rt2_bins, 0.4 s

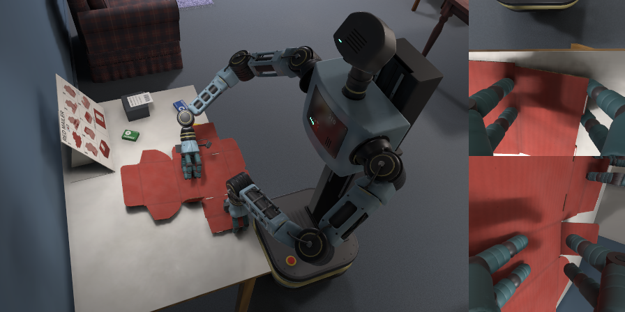R 502 -176 678, 13 81 -58, -11 59 80, 39, tips 18 -28 131, 19 28 131, -19 27 131, -19 -27 131. L 401 40 654, 0 0 -100, 2 100 0, 71, tips 19 44 131, 19 -43 131, -19 -42 131, -19 43 131. Base. Camera 679 622 1839, -25 -57 -79, -94 34 5

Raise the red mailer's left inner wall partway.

0 128 128 128 128 128 128 162 128 128 128 128 128 128 128 128 128 128 128 128 128 128 128 128 128 128 100 127 127 129 128 128 128 128 127 128 128 128 128 128 128 128
